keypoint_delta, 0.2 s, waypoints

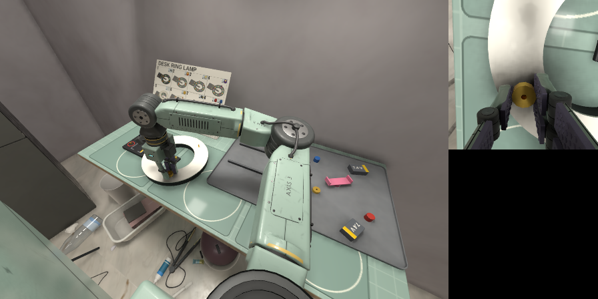R -198 472 391, 0 100 0, 38 0 93, 22. Base. Head 28 43. Camera 522, 0 68 73, 100 0 0

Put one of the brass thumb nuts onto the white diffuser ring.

R501502500494500515504500485 B500500500
